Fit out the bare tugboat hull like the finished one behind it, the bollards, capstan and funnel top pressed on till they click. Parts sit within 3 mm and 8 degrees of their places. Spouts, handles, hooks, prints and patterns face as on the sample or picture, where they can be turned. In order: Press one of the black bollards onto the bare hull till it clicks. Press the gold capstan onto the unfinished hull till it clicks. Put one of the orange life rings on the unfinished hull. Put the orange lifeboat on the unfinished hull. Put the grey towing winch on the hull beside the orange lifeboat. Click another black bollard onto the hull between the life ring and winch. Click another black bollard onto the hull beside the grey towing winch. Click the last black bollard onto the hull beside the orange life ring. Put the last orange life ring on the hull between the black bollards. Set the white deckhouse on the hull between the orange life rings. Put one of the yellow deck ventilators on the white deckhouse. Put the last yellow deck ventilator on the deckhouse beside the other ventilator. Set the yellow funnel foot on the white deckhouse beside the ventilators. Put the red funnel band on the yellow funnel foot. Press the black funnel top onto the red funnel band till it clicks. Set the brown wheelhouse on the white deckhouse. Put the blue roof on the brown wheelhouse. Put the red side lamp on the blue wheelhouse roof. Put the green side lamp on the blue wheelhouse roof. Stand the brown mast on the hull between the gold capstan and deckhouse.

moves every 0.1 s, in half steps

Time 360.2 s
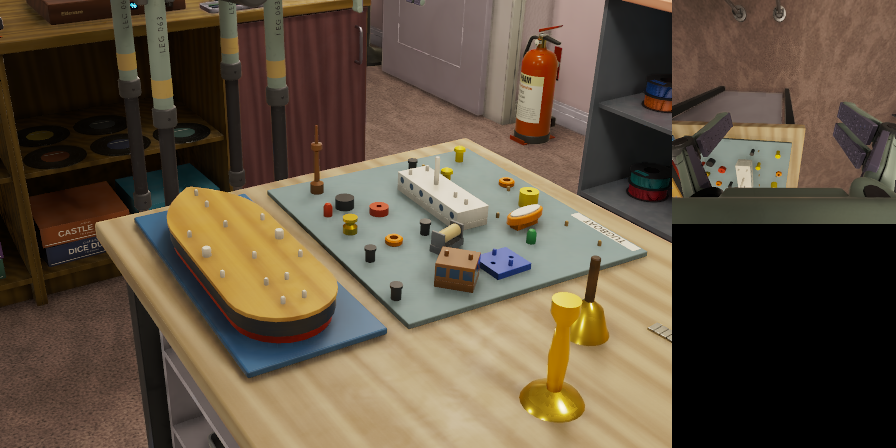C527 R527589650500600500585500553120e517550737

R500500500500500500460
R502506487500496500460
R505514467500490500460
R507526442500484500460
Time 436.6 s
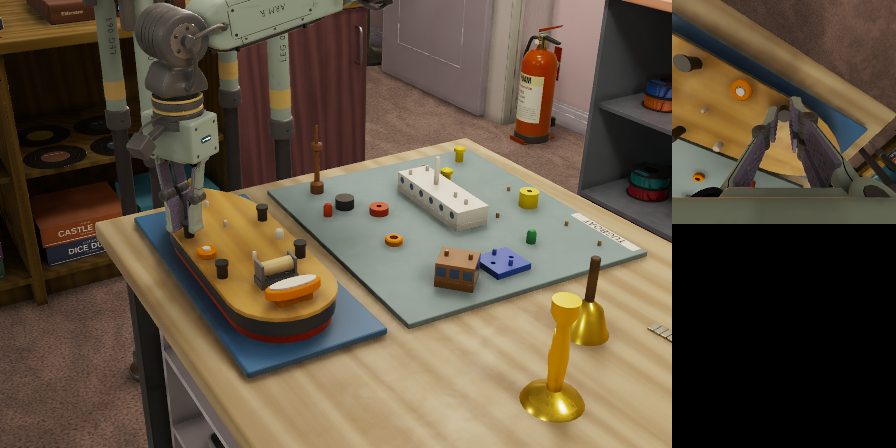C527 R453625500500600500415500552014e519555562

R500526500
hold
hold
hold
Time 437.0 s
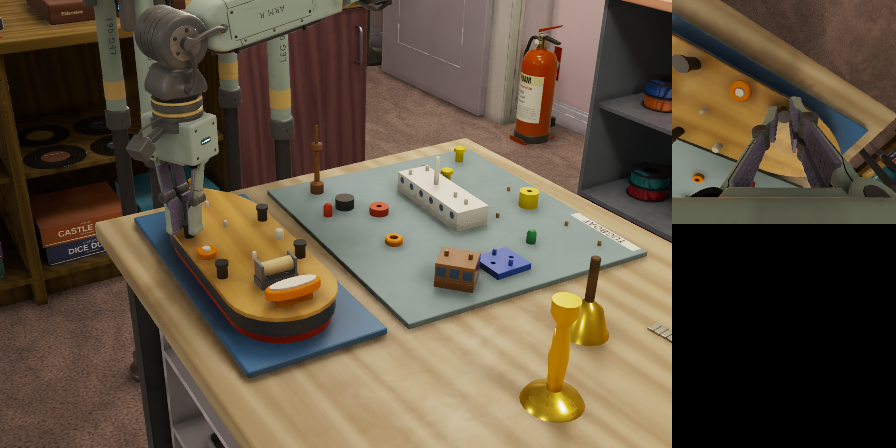C527 R453626500500600500415500552013e518555561

R502510501
R502502501500500500510
R502502501500500500508
hold
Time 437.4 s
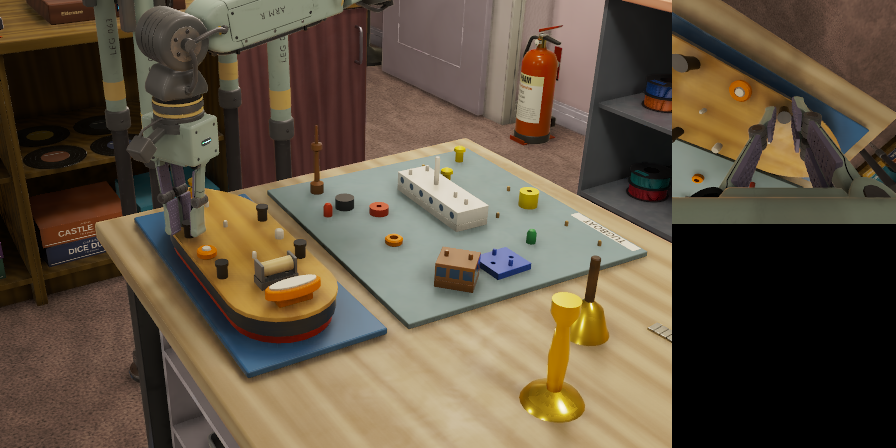C527 R453626500500600500415500552022e519555562

R500498500
R500496500
R500486500
R501476498
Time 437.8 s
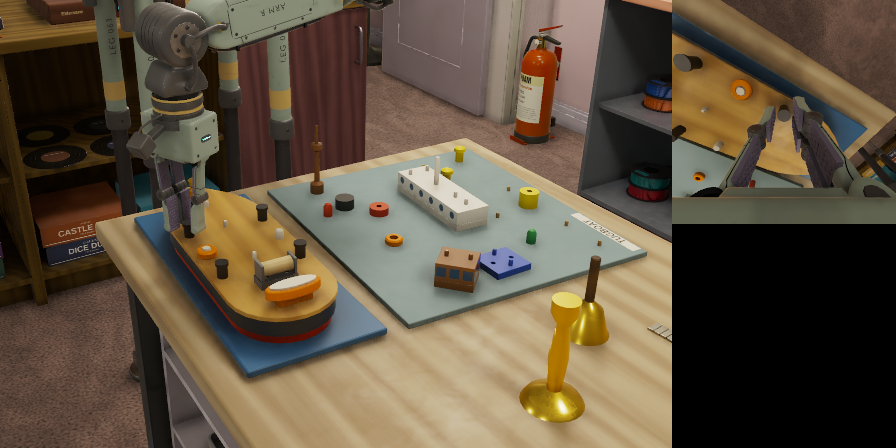C527 R453624500500600500415500552021e519554562

R501480498
R500492500
hold
R500500500500500500478
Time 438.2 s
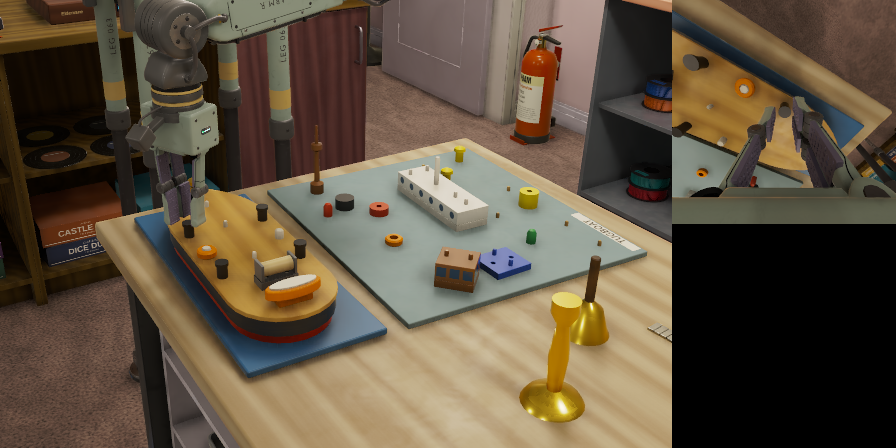C527 R453622500500600500415500552021e518553562

hold
hold
hold
hold
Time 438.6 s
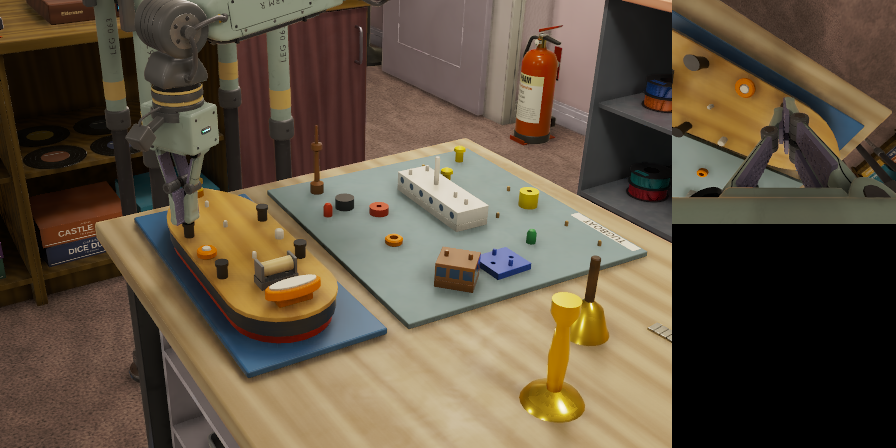C527 R454622500500600500415500552000e518553562

hold
hold
R500506500
R500510500
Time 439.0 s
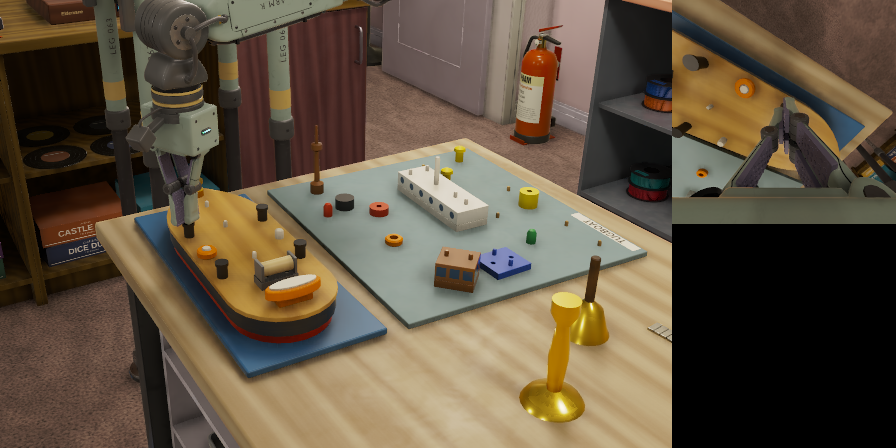C527 R454623500500600500415500552000e518553562

R500514500
R500512500
R500518500
R500524500
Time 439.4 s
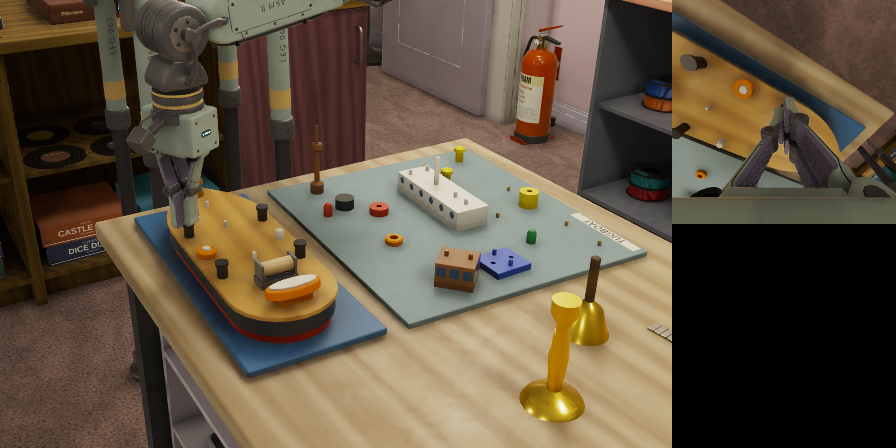C527 R453623500500600499415500552000e519554562

R500528500
R500532500
R500532500
hold
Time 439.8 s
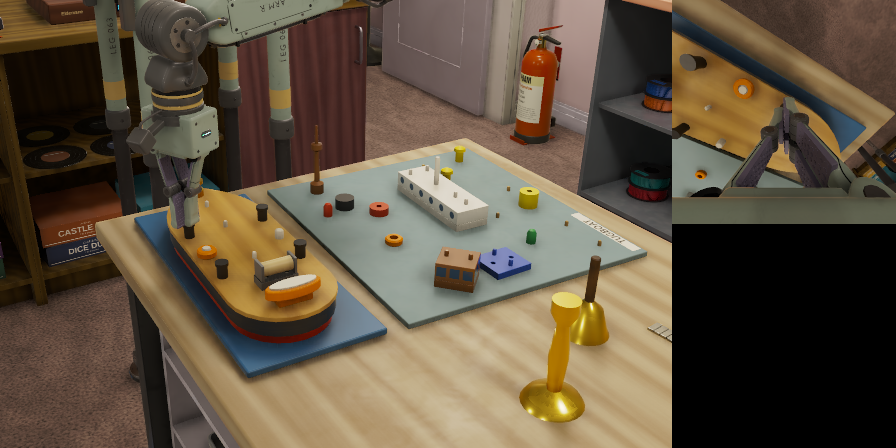C527 R453623500500600499415501552000e518554562

hold
R500510500
R500488500
R504468501502498501500
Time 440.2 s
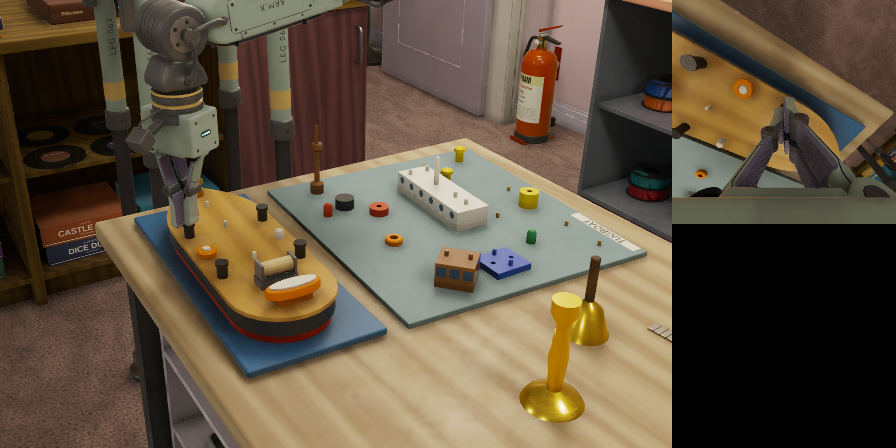C527 R453622499500600500415500552000e518554562

R514454504
R539462509500494500500
R565480514501490498540e536494540
R588492519500486500540
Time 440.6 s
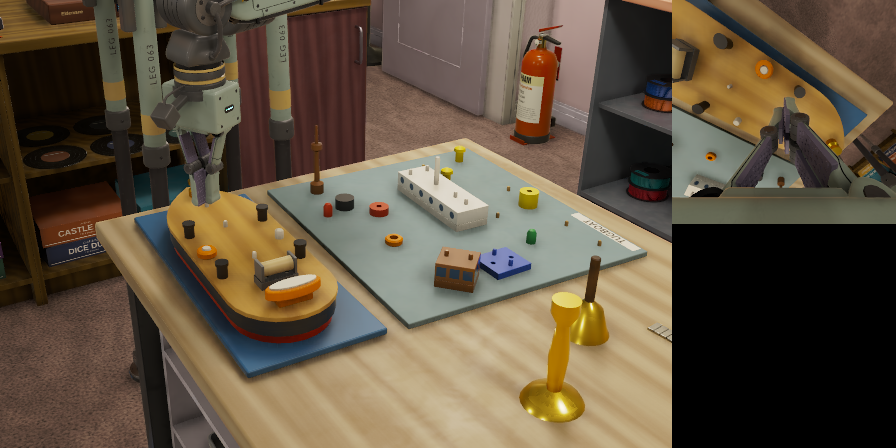C527 R463615502500600500412500548001e522550567

R602500523500484500540
R606506524500482500538
R606512524501482498500
R606516524501482498500
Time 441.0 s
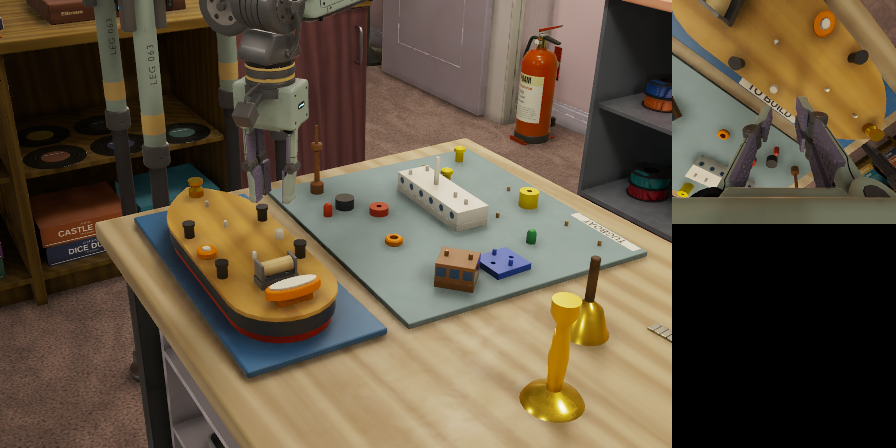C527 R485617506500600500407500536034e533551581

R606520524500484500500
R605524523500484500500
R606528524500482500500
R603530524501484498500
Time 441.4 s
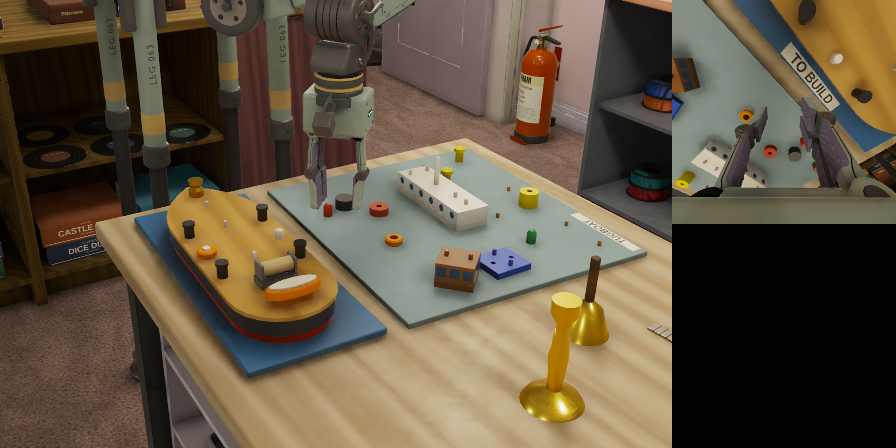C527 R506622511500600500403500525042e540554593

R600534522501484498500
R588538519500486500500
R567542515500488500500
R539538509
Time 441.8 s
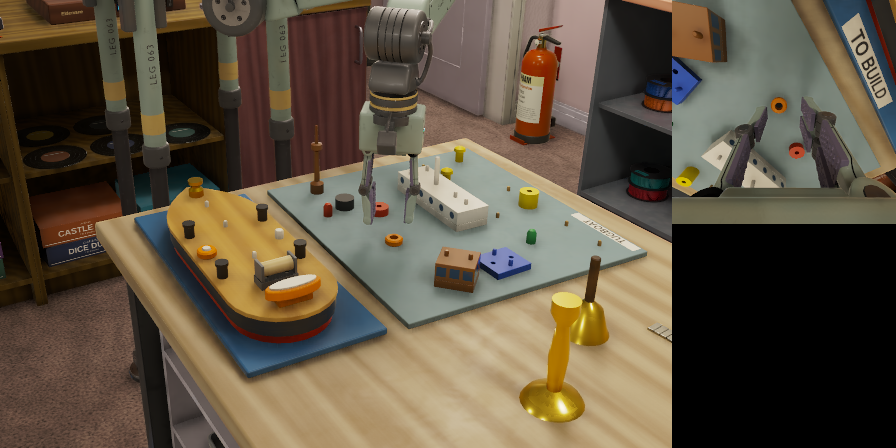C527 R523630515500600500401500516042e544558602

R515534503
R503520499
hold
hold
hold
